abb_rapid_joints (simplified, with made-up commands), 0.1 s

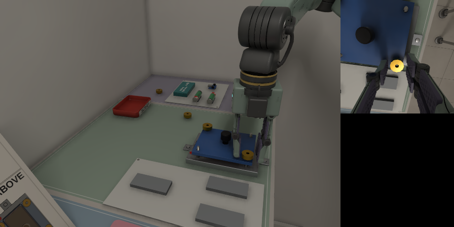R joints 53 112 -88 119 -70 81 156, 635 61 880, 0 0 -100, -100 3 0, 34. Torso joints 619. Camera 709 532 1204, 17 -87 -46, -98 -18 -3
MoveAbsJ [53.5,111.9,-88.4,119.5,-70.0,80.9,156.5], v10, fine, tool0;
g_MoveTo 33.6;
Set_torso [618.5];

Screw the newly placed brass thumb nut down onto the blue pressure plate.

MoveAbsJ [53.3,108.8,-86.6,119.5,-72.0,83.8,130.6], v150, fine, tool0;
